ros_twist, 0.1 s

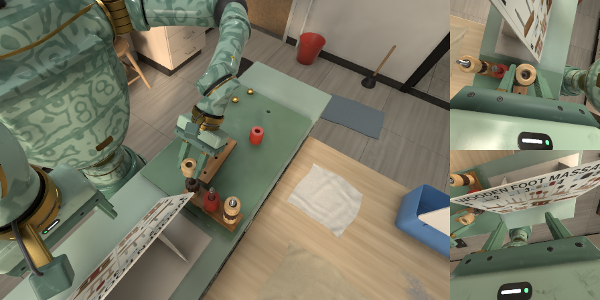R 476 -182 1191, 0 0 -100, 0 -100 0, 80. L 469 46 1057, 1 -55 -84, -100 -1 0, 37. Base. Camera 678 -137 1552, -29 47 -84, 82 58 4

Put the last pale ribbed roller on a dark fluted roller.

right_twist: {linear: {x: 0.000, y: 0.000, z: 0.000}, angular: {x: 0.00, y: 0.00, z: 0.00}}
right_gripper: {position: 0.080}
left_twist: {linear: {x: 0.001, y: -0.005, z: -0.144}, angular: {x: 0.00, y: 0.00, z: 0.00}}
left_gripper: {position: 0.027}
cmd_vel: {linear: {x: 0.000, y: 0.000}, angular: {z: 0.00}}
